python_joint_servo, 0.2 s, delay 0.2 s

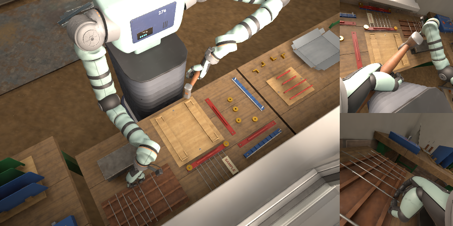R joints 26 10 -2 86 11 -115 140, 519 -340 7, 27 -1 -96, -5 -100 -1, 2, tips 14 28 90, 15 48 92, 5 37 53. L joints 66 72 -77 142 98 -45 116, 258 56 203, -62 -71 -34, -60 15 78, 0, tips 30 -55 86, 17 -36 54, 5 -34 54. Torso joints 228. Base. Camera 709 -296 1001, -37 22 -90, 52 85 0
right.servo_j([0.446, 0.180, -0.033, 1.507, 0.185, -2.015, 2.441])
right.gripper.move(0.002)
right.move_thumb(0.014, 0.028, 0.090)
right.move_index(0.015, 0.048, 0.092)
right.move_middle(0.005, 0.037, 0.053)
left.servo_j([1.153, 1.264, -1.336, 2.478, 1.707, -0.787, 2.032])
left.gripper.move(0.000)
left.move_thumb(0.030, -0.055, 0.086)
left.move_index(0.017, -0.036, 0.054)
left.move_middle(0.005, -0.034, 0.054)
torso.move(0.228)
base.move(0.000, 0.000, 0.000)

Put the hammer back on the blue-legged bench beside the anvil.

right.servo_j([0.448, 0.174, -0.023, 1.525, 0.187, -2.034, 2.434])
right.gripper.move(0.007)
right.move_thumb(0.014, 0.026, 0.090)
right.move_index(0.015, 0.053, 0.092)
right.move_middle(0.005, 0.036, 0.061)
left.servo_j([1.151, 1.267, -1.334, 2.482, 1.697, -0.784, 2.033])
left.move_thumb(0.029, -0.058, 0.084)
left.move_index(0.018, -0.040, 0.045)
left.move_middle(0.004, -0.034, 0.053)
